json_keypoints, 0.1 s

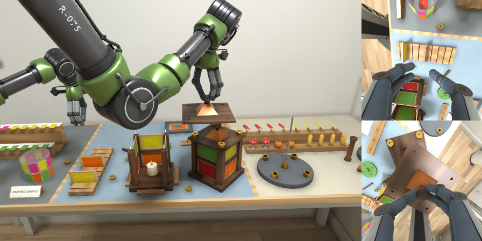R 585 -206 360, -1 -5 -100, -20 -98 6, 16, tips 0 -17 145, 12 16 146, -12 17 145. L 383 232 237, -5 -5 -100, 76 64 -7, 28, tips 0 23 146, 12 -22 147, -12 -22 146. Base. Camera -34 -633 624, 69 60 -42, 64 -77 -4
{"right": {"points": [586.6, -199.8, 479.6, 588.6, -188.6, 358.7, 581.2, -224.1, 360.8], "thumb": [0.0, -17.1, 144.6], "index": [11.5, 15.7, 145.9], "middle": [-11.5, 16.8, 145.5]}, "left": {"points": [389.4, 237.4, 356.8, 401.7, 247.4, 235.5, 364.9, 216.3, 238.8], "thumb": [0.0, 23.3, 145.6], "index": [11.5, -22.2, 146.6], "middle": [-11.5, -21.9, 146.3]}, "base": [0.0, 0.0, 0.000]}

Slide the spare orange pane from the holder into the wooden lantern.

{"right": {"points": [587.2, -200.4, 479.9, 587.5, -196.3, 359.5, 583.2, -217.2, 360.7], "thumb": [0.0, 5.8, 133.6], "index": [11.5, -4.0, 137.2], "middle": [-11.5, -3.6, 136.0]}, "left": {"points": [389.1, 237.7, 312.3, 401.3, 247.8, 190.9, 364.5, 216.7, 194.3], "thumb": [0.0, 23.4, 145.6], "index": [11.5, -23.1, 146.5], "middle": [-11.5, -21.3, 146.3]}, "base": [0.0, -0.1, 0.000]}
